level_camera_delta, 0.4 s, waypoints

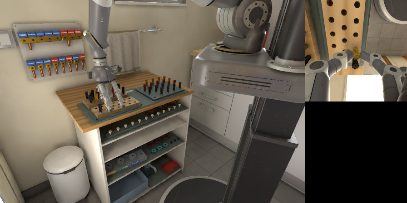R -225 393 790, 3 100 -4, 61 -5 -79, 12, tips 0 -18 176, 30 110 168, 0 17 178, -30 110 168. Base. Camera 485, 0 45 89, 100 -1 0

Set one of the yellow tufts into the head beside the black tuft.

R500503500500500500488t500503499i500500500m500494498r500501500 B500500500
